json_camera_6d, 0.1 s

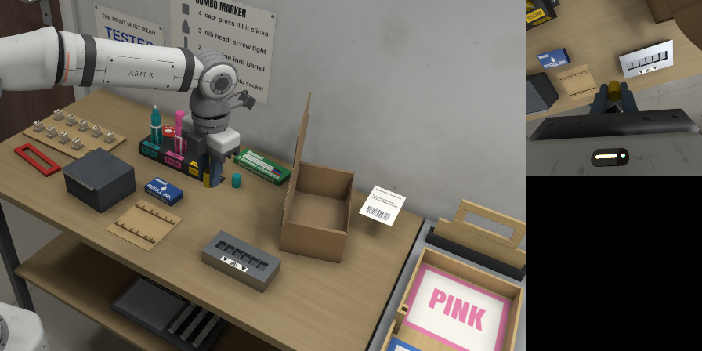R -107 2 991, -9 78 62, 74 47 -49, 21. Base. Camera 819, 9 -78 -63
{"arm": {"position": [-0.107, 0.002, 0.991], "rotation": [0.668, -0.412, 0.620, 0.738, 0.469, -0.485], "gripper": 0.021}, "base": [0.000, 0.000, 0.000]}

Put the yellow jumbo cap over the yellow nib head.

{"arm": {"position": [-0.123, -0.047, 1.032], "rotation": [0.545, -0.487, 0.683, 0.834, 0.402, -0.378], "gripper": 0.000}, "base": [0.000, 0.000, 0.000]}
